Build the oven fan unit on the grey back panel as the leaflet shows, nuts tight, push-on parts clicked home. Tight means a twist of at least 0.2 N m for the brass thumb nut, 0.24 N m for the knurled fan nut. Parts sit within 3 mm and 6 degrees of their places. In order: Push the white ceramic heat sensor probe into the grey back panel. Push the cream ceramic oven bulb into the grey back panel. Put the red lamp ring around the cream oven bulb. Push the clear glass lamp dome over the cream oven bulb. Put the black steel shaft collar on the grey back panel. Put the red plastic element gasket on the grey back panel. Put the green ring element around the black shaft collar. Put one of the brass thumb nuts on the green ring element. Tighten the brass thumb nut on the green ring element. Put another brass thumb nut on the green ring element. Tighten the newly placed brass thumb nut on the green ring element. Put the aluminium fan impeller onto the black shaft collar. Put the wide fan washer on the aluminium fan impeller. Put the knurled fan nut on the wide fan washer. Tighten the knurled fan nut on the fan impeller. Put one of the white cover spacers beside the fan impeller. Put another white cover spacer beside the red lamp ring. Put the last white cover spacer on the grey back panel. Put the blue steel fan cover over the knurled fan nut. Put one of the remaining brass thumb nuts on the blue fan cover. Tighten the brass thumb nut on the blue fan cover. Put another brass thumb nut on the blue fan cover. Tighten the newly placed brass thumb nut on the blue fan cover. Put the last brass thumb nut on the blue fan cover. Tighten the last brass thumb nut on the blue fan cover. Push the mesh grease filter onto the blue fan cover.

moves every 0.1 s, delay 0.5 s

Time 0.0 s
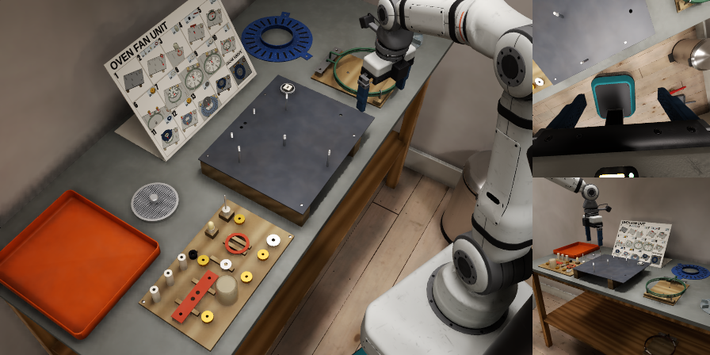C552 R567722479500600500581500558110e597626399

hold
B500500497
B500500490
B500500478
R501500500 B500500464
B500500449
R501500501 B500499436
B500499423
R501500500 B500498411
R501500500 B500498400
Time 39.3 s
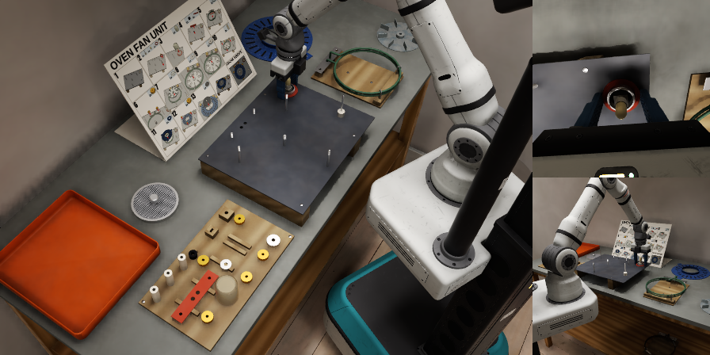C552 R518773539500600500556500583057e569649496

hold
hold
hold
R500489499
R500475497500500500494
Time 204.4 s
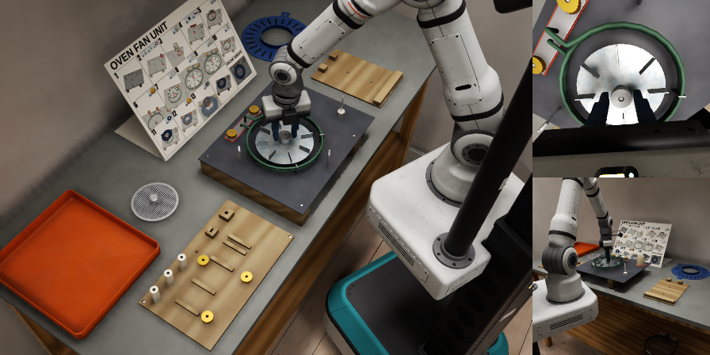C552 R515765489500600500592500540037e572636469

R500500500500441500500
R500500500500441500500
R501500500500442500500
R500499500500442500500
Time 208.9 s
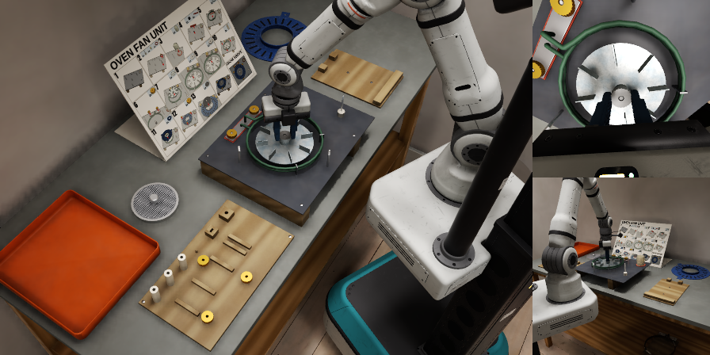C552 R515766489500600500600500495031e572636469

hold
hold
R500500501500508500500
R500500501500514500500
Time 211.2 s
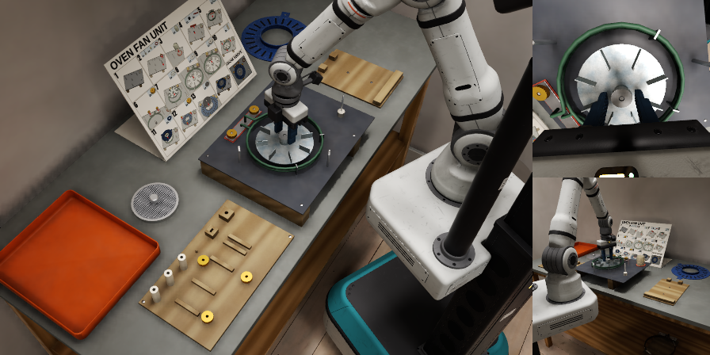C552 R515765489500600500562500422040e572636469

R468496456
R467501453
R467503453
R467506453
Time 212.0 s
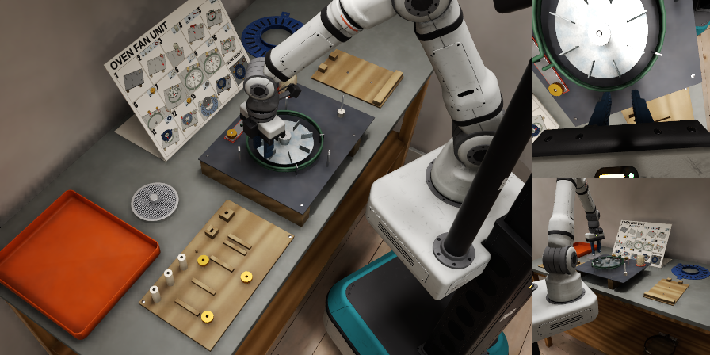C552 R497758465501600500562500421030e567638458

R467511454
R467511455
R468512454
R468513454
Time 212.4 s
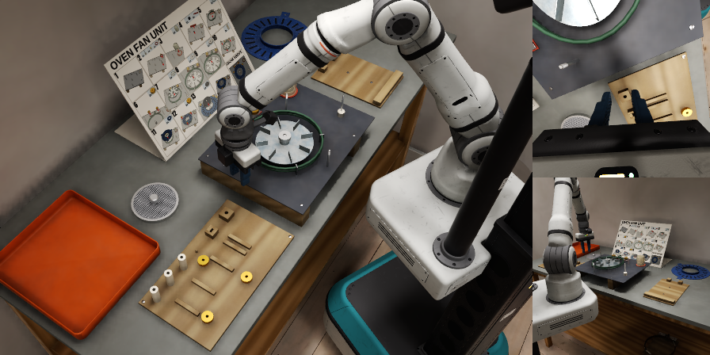C552 R482762445501600500562500421030e556645450

R468513455
R471512460
R475511465
R481509473
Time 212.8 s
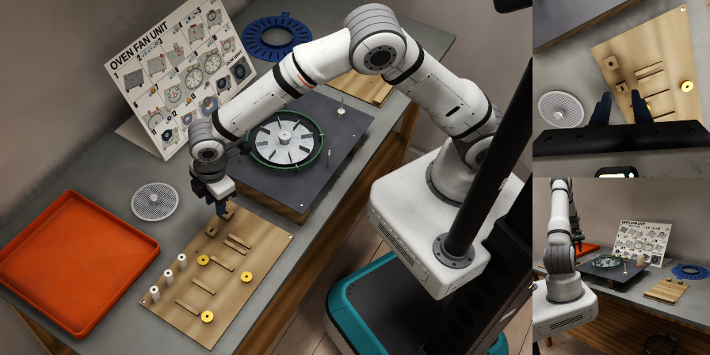C552 R470766429501600500562500422030e546655441

R486506482
R493503491
hold
hold
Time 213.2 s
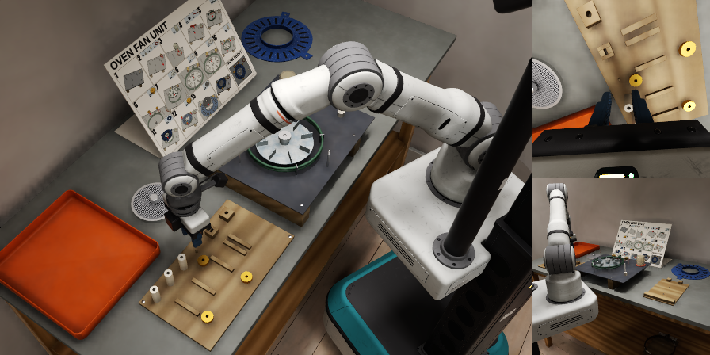C552 R458771413501600500562500421030e537668432

hold
R500499500
hold
hold
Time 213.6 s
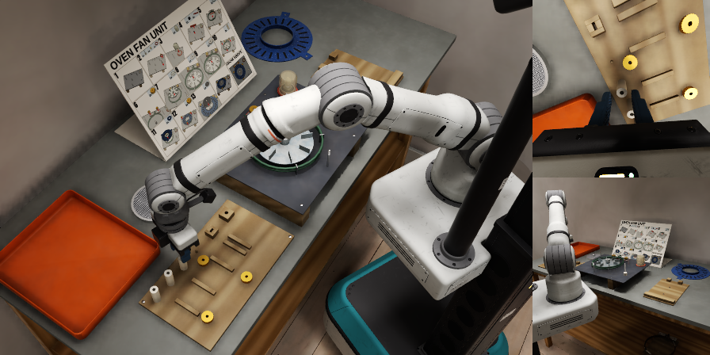C552 R454773408501600500562500422030e535673430

R500499500
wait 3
R500509500
R500518500
R501523499
R501519499
R501511499
hold
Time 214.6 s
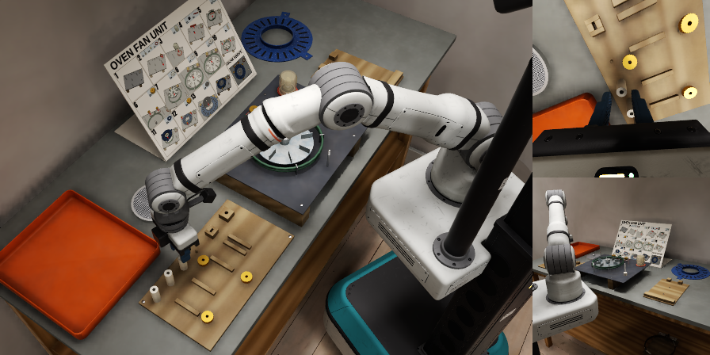C552 R454772408500600500562500422030e535673430

hold
R500500500500500500469
hold
hold
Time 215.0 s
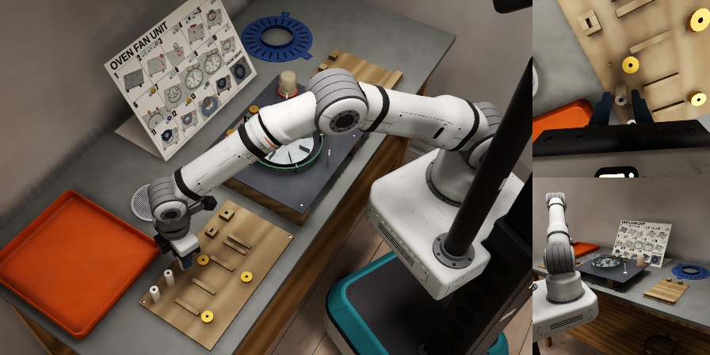C552 R454780407501600500562500422030e533677429

hold
hold
hold
hold
hold
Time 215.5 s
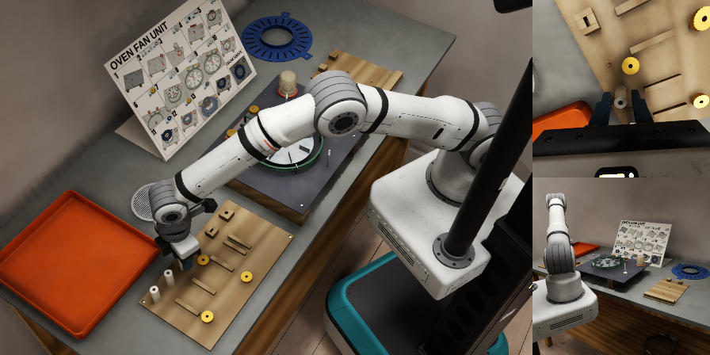C552 R454781407501600500562500422021e533677429

R501490501
R503480503
R513471510500499501500
R523470518500497500500
R531471524500490500500
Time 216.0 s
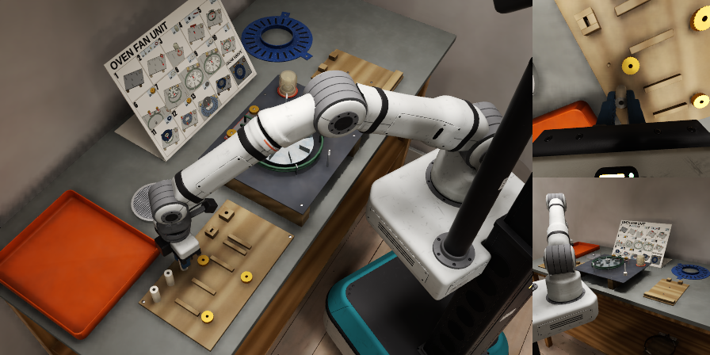C552 R454781407501600500562500422016e533677429

R535474526500484499500
R537477528500480499500
R538479529500479500500
R538481529500479500500
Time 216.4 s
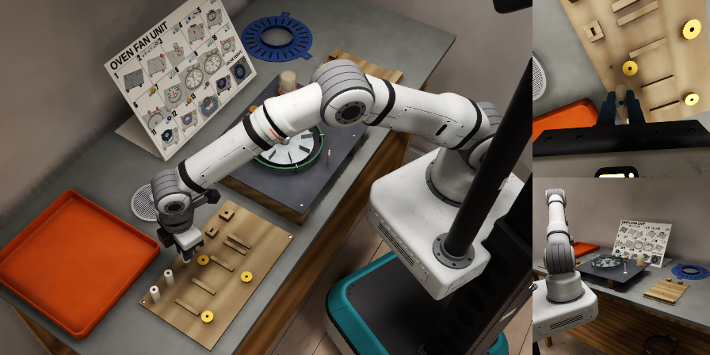C552 R459771411500600500563500423016e538667432

R539483529501480500500
R539484529501480499500
R539484530500479499500
R539484530500479499500
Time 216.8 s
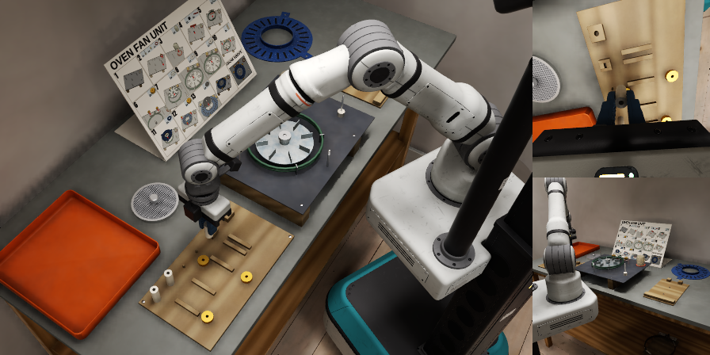C552 R473762422500600499581500441016e550652438

R539485530500480499500
R539487530501480499500
R539487530501480500500
R540488530500479500500
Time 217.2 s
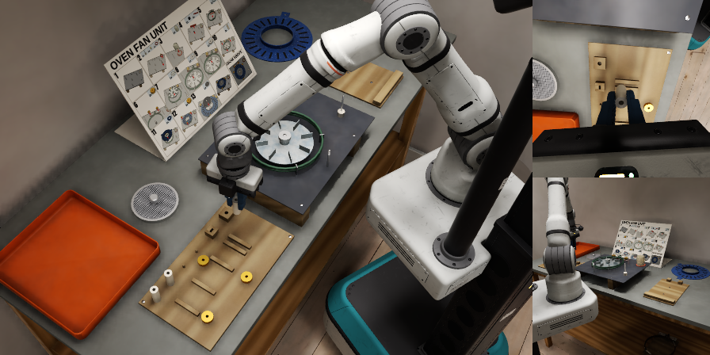C552 R489755433500600500594500466016e563640444

R540488530500480499500
R539489530500480499500
R539490530501480499500
R540491531501479500500
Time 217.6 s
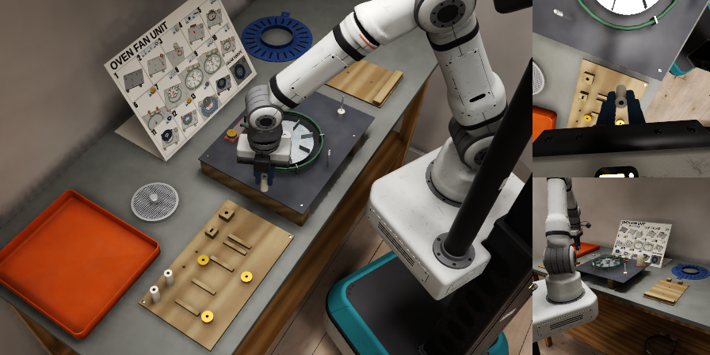C552 R505750445500600500600500494016e577632449

R540492531500480500500
R537494528500481499500
R532496524501484499500
R524499519501489499500
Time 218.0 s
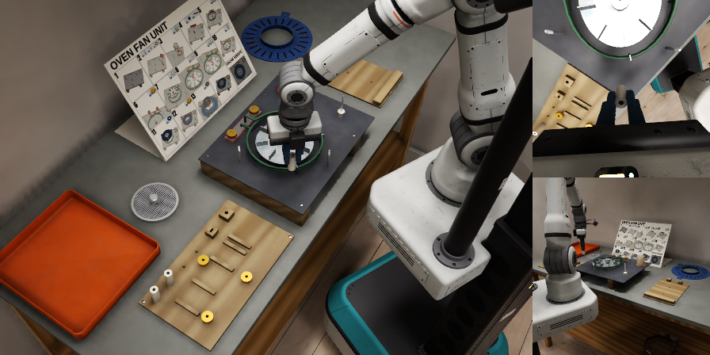C552 R523745458500600500597500525016e593627453

R517501514500494500500
R509501508
hold
hold
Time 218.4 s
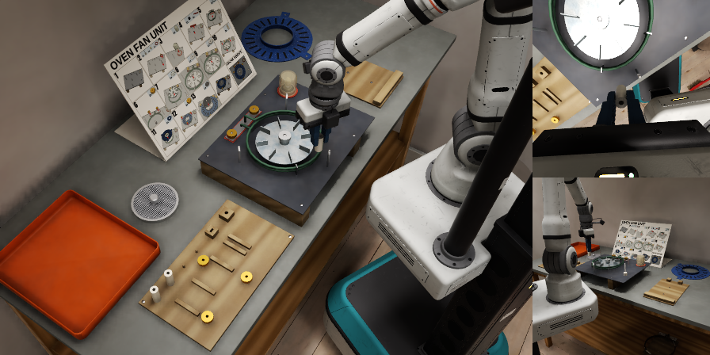C552 R536743467500600500589500546016e606624454

R500500500
hold
hold
R500507500
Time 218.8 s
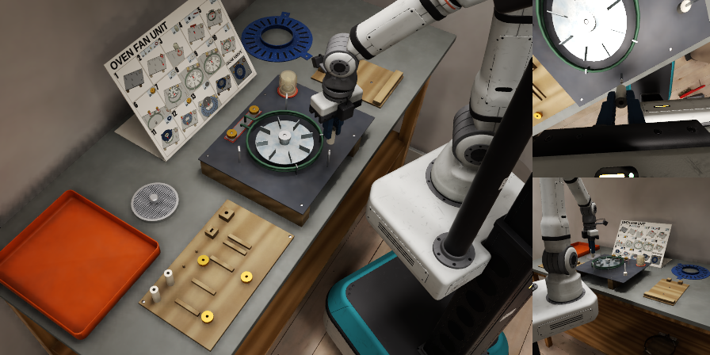C552 R541743471500600500586500551016e610624454

R500514500
R501518500
R501515500
R500511500
R500508500
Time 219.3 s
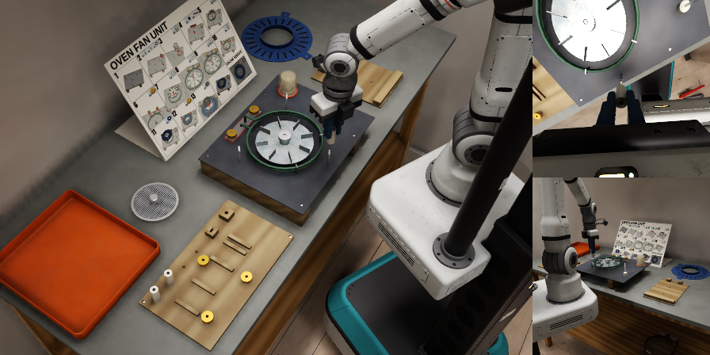C552 R541745471500600500586500551016e609624454

R500506500
R500506500
R500507500
R500510500
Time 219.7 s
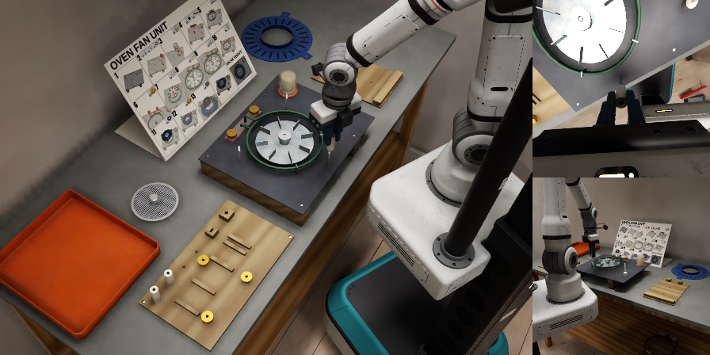C552 R541750471500600500586500551016e604624455

R500514500
R500517500
R500521500
R500522500
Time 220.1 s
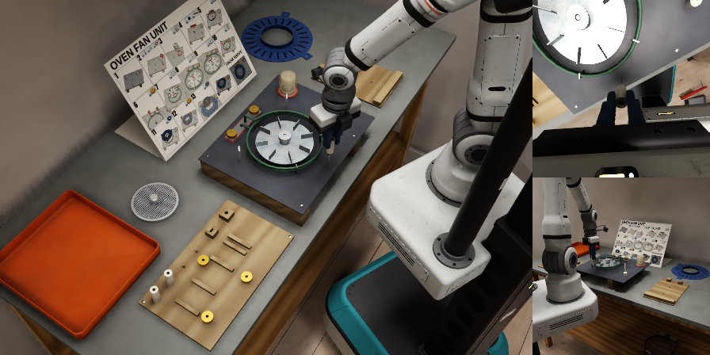C552 R541753471500600500586500551016e601625456

R500518500
R500512500
R500507500
R501505500
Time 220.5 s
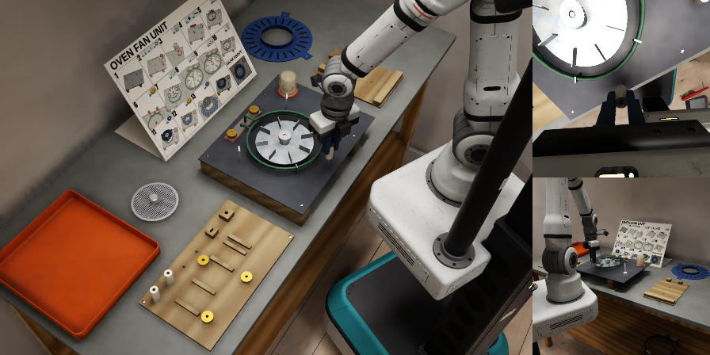C552 R541760471500600500586500551016e595626458

R500503500
hold
hold
hold
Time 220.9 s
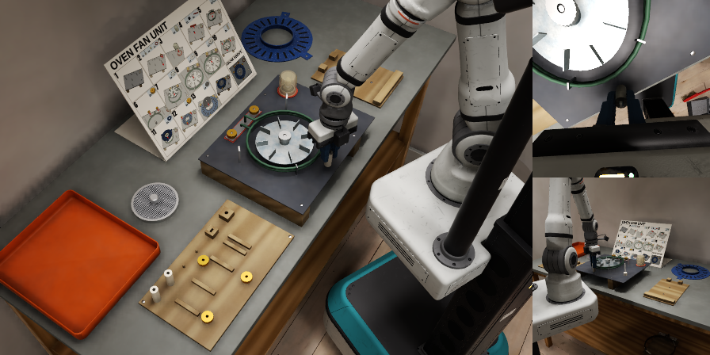C552 R541766471500600500586500551016e589628459

R500500500500500500512
hold
hold
hold
R500499500
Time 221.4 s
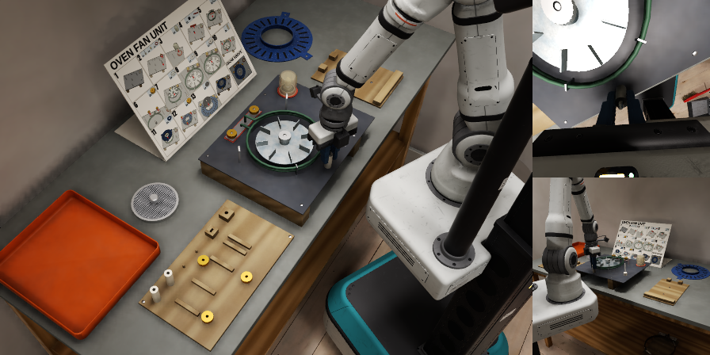C552 R541766471500600500586500551016e589628459

hold
hold
hold
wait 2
R500501500
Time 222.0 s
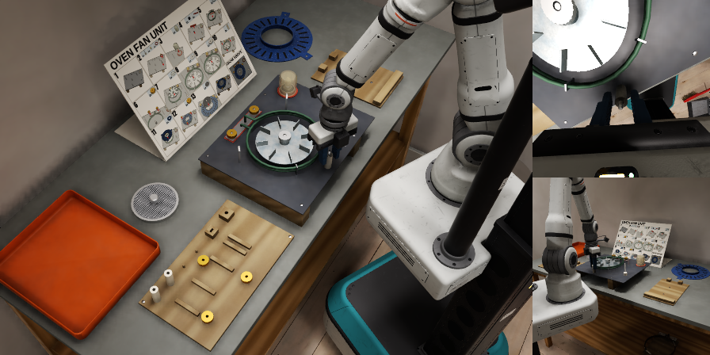C552 R541766471500600500586500551028e589628459

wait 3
R500489500
R499479499
R496472496
R490474491500500500503
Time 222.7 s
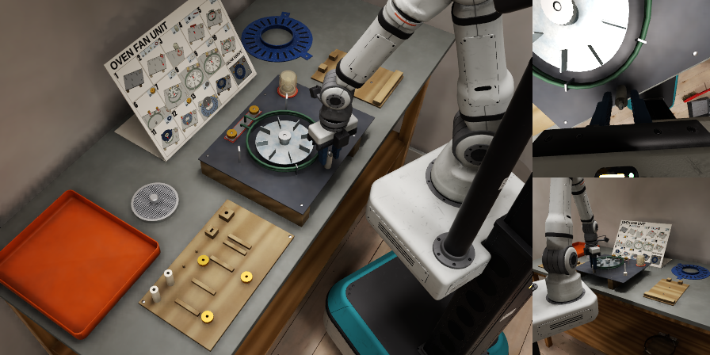C552 R541767471500600500586500551028e588628459

R476481481
R464488472
R457495465
R455500463
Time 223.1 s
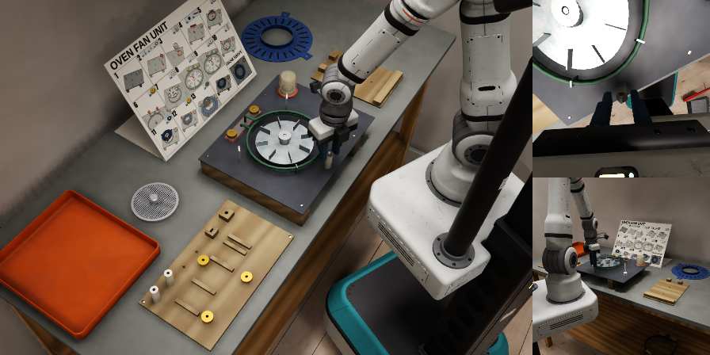C552 R541760470500600500586500551028e595626458

R455504463
R455506463
R454507463
R455508463
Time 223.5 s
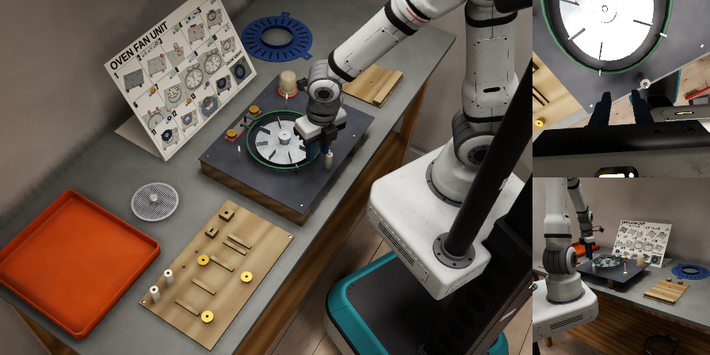C552 R528754461500600500586500551031e591627454

R454509463
R455510463
R455511464
R455512464
